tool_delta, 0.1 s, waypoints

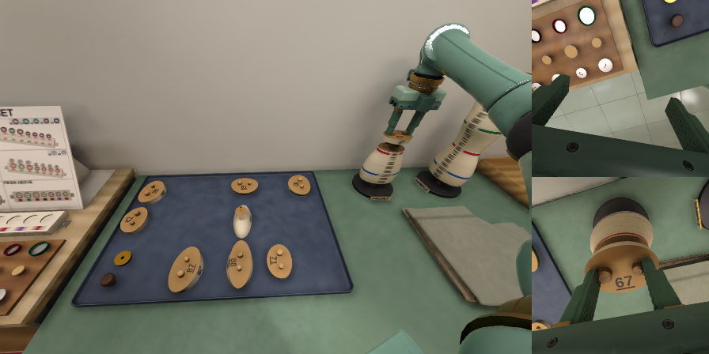R 399 289 533, -1 100 0, 100 1 1, 49. L -523 259 157, 0 100 0, 88 0 -48, 110. Base. Camera 521, 0 67 75, 100 0 0

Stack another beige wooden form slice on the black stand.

R500500504500500500494 L500500500500500500500 B500500500
